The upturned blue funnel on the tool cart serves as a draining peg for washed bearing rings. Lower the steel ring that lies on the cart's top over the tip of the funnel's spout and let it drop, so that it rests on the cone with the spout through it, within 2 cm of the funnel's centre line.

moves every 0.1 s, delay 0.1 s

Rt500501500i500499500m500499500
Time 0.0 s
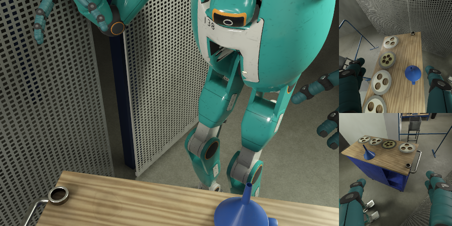C542 R444605439524562425404503472126t500425646i512574647m488574647e456634507 L555591352426564478503535594126t500575645i512426647m488426647e646606390

R500503494500501500500t500509500i500491500m500491500e499500503
R500507486500502501500t500512500i500488500m500488500e498501507
R500513475500505502500t500511500i500489500m500489500e496500513
R500519466500507502500t500508499i500490499m500490499e494499516
R500524460500509503500t500506500i500489500m500489500e499501508
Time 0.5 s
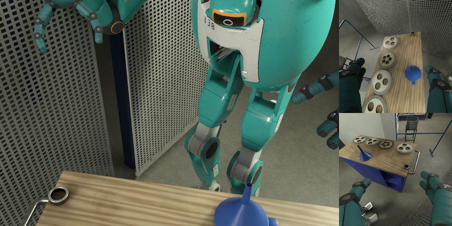C542 R444609431518563424403502477106t500438646i512561647m488561647e455634510 L555591352426564478503535594126t500575645i512426647m488426647e646606390

R500529456500512504500t500506500i500489500m500489500e509507494
R501530454499513504500t500506500i500488500m500488500
R501531454499514505500t500507500i500489500m500489500
R501532455500515505500t500508500i500489500m500489500
R501534456500515505500t500508500i500495500m500495500
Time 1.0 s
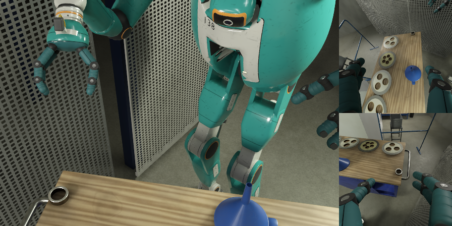C542 R443627405494564423400493502077t500449646i512542647m488542647e462638504 L555591352426564478503535594126t500575645i512426647m488426647e646606390

R501535456499514505500t500509500i500495500m500495500
R501536457499513505500t500509500
R500535461500512504500t500499500i500499500m500499500
R499534465500510503500t500506499i500492499m500492499
R499531472499507503500t500504500i500499500m500499500
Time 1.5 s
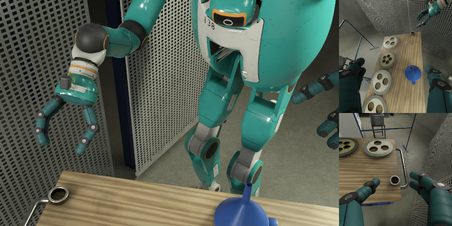C542 R443644385474563427404486523065t500456646i512538647m488538647e472640494 L555591352426564478503535594126t500575645i512426647m488426647e646606390

R499528478499504502500
R499523485500502501500t500502500
R499517490500501500500
R499510495
R499504498
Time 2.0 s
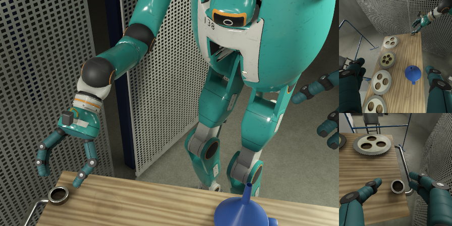C542 R442657376468562428405484528058t500462646i512537647m488537647e478640488 L555591352426564478503535594126t500575645i512426647m488426647e646606390

hold
hold
R500501500
R497506499
R495513498
R494518497e497499501
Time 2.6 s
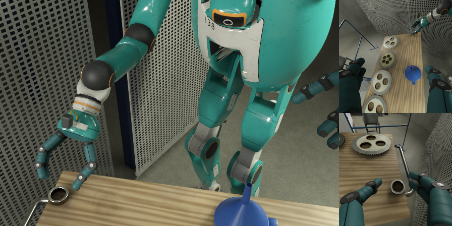C542 R441659376468562428405485528058t500462645i512537647m488537647e478640488 L555591352426564478503535594126t500575645i512426647m488426647e646606390

R494521497
R495520498
R498517499
R499513500
R499509500
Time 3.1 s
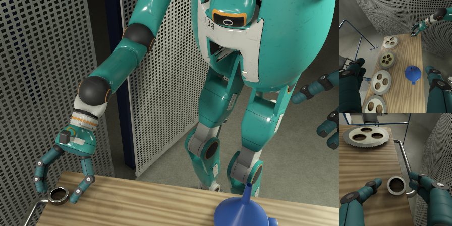C542 R439668374468562428405485528058t500462645i512537647m488537647e478639488 L555591352426564478503535594126t500575645i512426647m488426647e646606390

hold
hold
hold
R499505501
Rt500504501i500496500m500496500
R499504501t500512501i500488500m500488500
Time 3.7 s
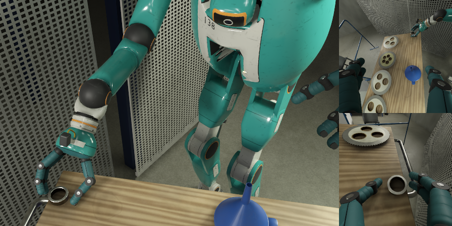C542 R439670374469562427405485528057t500463645i512537647m488537647e478639488 L555591352426564478503535594126t500575645i512426647m488426647e646606390

R499503501t500512500i500488500m500488500
Rt500513500i500489500m500489500
Rt500501499i500501499m500500499
Rt500507498i500496499m500495499
Rt500508497i500496498m500493498
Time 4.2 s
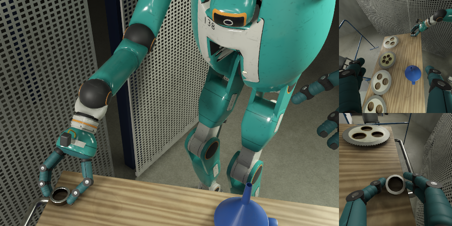C542 R439670374469562428405485528037t500471646i512525647m488527647e478640488 L555591352426564478503535594126t500575645i512426647m488426647e646606390

hold
Rt500508498i500496499
hold
hold
R501495501m500493498
R504488500
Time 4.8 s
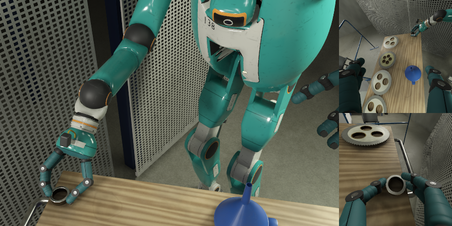C542 R439670374469562428405485528033t500473645i512520645m488526647e478640488 L555591352426564478503535594126t500575645i512426647m488426647e646606390

R511479498t500506499i500501501
R521473497t500503500i500502501m500494499
R532471496500498500500m500493499
R540471496500497500500t500505499e510501495
R546473495500495500500i500499500m500493499
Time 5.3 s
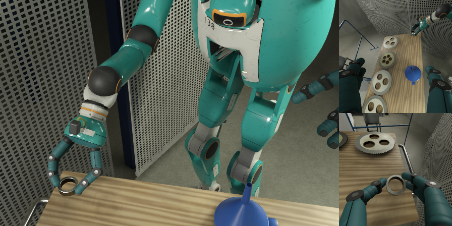C542 R447659373469562428405484527034t500473646i512521646m488527647e481640487 L555591352426564478503535594126t500575645i512426647m488426647e646606390

R548475494500494500500t500507498m500492498
R550477494500493500500t500507498i500498499
R550479494500492500500t500508498i500498499m500491498
R551481494500491500500
R551482494500491500500e513496489
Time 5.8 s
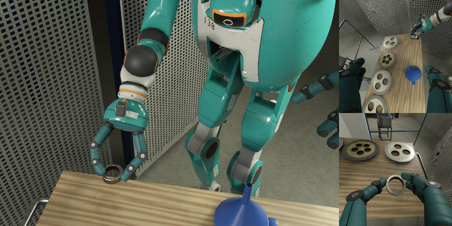C542 R474646370478562425403484516033t500473645i512519645m488527647e489640483 L555591352426564478503535594126t500575645i512426647m488426647e646606390

R553483494500491500500e513495489
R553485494500491500500e516494488
R553487494500491500500e518494488
R553488493500492500500e516493487
R552491494501493499500e507490486
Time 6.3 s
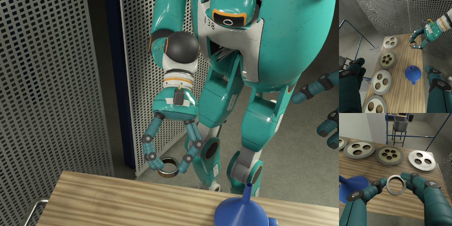C542 R505636367491562422401484498032t500474645i512519645m488527647e499637475 L555591352426564478503535594126t500575645i512426647m488426647e646606390

R550492494500493499500e506488486
R546494495500494500500e503487487
R541496496500495500500e504488488
R533499496e503490489
R528500497500498499500e501490490
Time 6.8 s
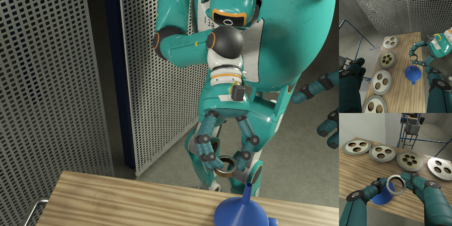C542 R528633364499562422402484489032t500474645i512519645m488527647e501632470 L555591352426564478503535594126t500575645i512426647m488426647e646606390

R522501498e500491492
R515500498500499500500e500493494
R508501499e500496497
hold
hold
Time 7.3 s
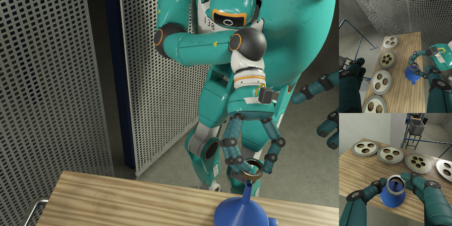C542 R539633363500562422402484487032t500474645i512519645m488527647e502628466 L555591352426564478503535594126t500575645i512426647m488426647e646606390

hold
R498502496
R497505492
R497511491
R498517493
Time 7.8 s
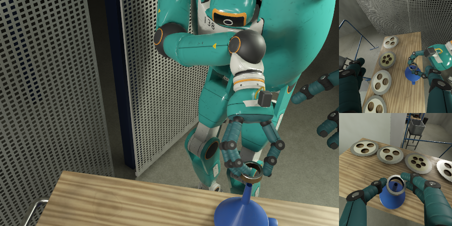C542 R538634361500562422402484487032t500474645i512519645m488527647e502627465 L555591352426564478503535594126t500575645i512426647m488426647e646606390

R499521496
R499523499
R500522500
R500520500
R500516500
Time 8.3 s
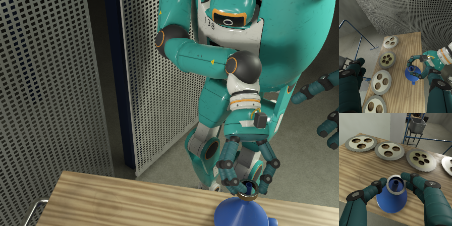C542 R537645359500562422402484487032t500474645i512519645m488527647e503630468 L555591352426564478503535594126t500575645i512426647m488426647e646606390

R500513500
R500510500e498502501
R500507500e497501501
R499504500
hold
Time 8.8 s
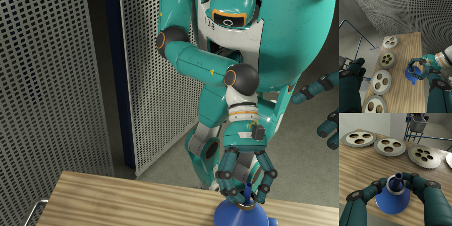C542 R537652359500562422402484487032t500474645i512519645m488527647e503632469 L555591352426564479503535594126t500575645i512426647m488426647e646606390

hold
hold
Rt500503499m500495499
Rt500501500m500499500
Rt500498500i500502500m500501500
Rt500497500i500503500m500503500
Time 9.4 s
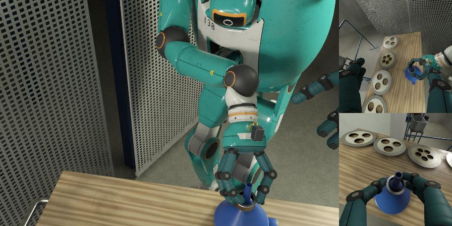C542 R537652359500562422402484487033t500473646i512519645m488528647e503632469 L555591352426564478503535594126t500575645i512426647m488426647e646606390

Rt500496500i500505500m500504500
Rt500493500i500511501m500508500
Rt500493500i500513501
Ri500511501
Rt500497500
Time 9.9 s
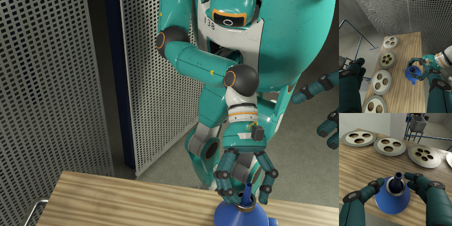C542 R537652359500562422402484487048t500466645i512529646m488534647e503632469 L555591352426564478503535594126t500575645i512426647m488426647e646606390

hold
R500496501i500502501
R500487504
R500477508
R500468512499500500500
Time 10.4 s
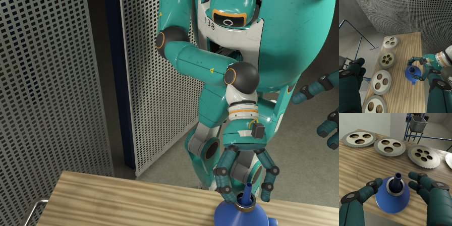C542 R538649360500562422402484487056t500463645i512536647m488536647e502631469 L555591352426564478503535594126t500575645i512426647m488426647e646606390

R499463516497500500500e492500502
R499462520496500500500e491502503
R500465522496500500500e493503504
R500471520496500500500e495503503
R500476517497500500500e496501502
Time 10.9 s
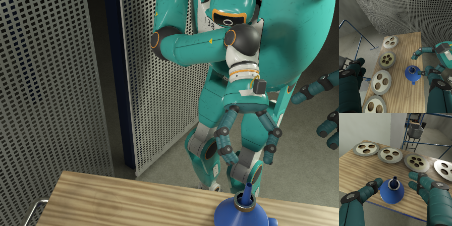C542 R537631369501558418402484487056t500463645i512536647m488536647e499632470 L555591352426564479503535594126t500575645i512426647m488426647e646606390

R499482514
R500488509499501500500
R500495504
R501499501500500500500
hold
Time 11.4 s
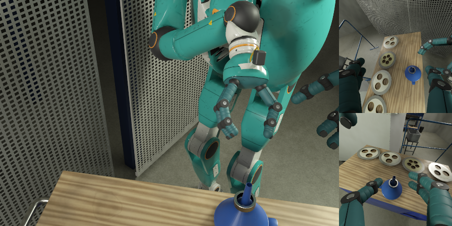C542 R537622375500555417402483489056t500463645i512536647m488536647e498633471 L555591352426564478503535594126t500575645i512426647m488426647e646606390

hold
hold
hold
hold
hold
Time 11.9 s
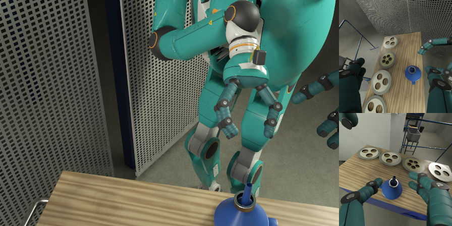C542 R537622375500555417402483488056t500463645i512536647m488536647e498633471 L555591352426564478503535594126t500575645i512426647m488426647e646606390

hold
hold
hold
hold
hold
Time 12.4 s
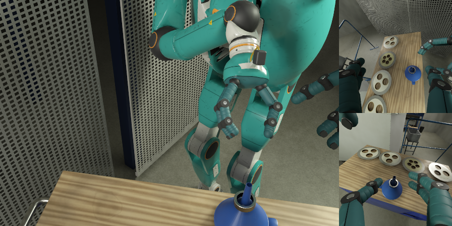C542 R537622375500555417402483488056t500463645i512536647m488536647e498633471 L555591352426564478503535594126t500575645i512426647m488426647e646606390

done
